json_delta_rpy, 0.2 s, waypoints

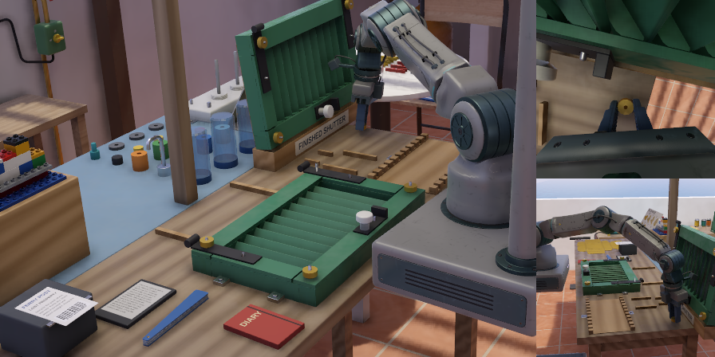R 619 -441 807, 11 5 -99, 37 -93 0, 25. Base. Camera -571 1359 1608, 59 -70 -40, -78 -62 -6

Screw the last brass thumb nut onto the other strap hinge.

{"arm": {"position": {"x": -17.1, "y": 37.5, "z": 50.0}, "rotation": {"roll": 0.0, "pitch": -0.1, "yaw": 12.2}, "grip": 0.00}, "base": {"forward": 0.1, "left": 0.0, "turn_left": 0.0}}
